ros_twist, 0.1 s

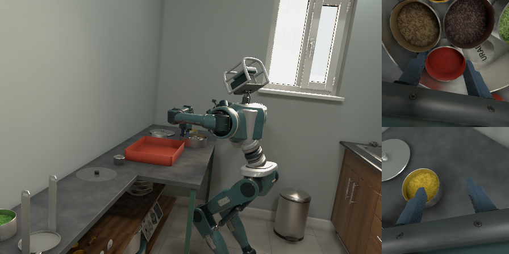R 493 -336 156, 76 -12 -64, -15 -99 2, 64. L 467 -36 39, 0 0 -100, -88 48 0, 59. Base. Camera -712 1674 545, 54 -82 -20, -82 -57 10

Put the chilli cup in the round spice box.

right_twist: {linear: {x: 0.000, y: 0.000, z: 0.000}, angular: {x: 0.00, y: 0.00, z: 0.00}}
right_gripper: {position: 0.064}
left_twist: {linear: {x: 0.000, y: 0.001, z: -0.004}, angular: {x: 0.00, y: 0.00, z: 0.00}}
left_gripper: {position: 0.074}
cmd_vel: {linear: {x: 0.000, y: 0.000}, angular: {z: 0.00}}
